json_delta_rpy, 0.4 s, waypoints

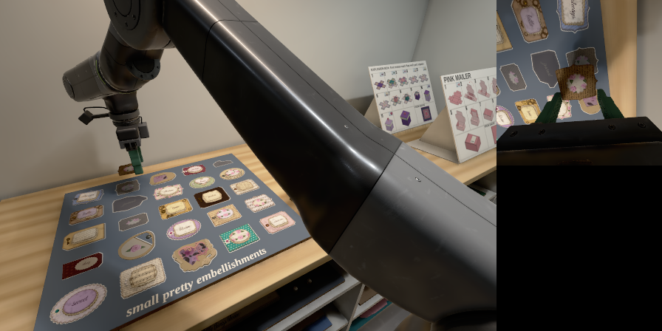R 746 208 83, -1 0 -100, 99 -13 -1, 62. Base. Camera 84 215 403, 77 -41 -49, -48 -88 -1

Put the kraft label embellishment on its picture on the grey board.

{"arm": {"position": {"x": 16.1, "y": 20.6, "z": -56.4}, "rotation": {"roll": 0.3, "pitch": -0.3, "yaw": 3.0}, "grip": 0.54}, "base": {"forward": 0.0, "left": -0.1, "turn_left": 0.0}}
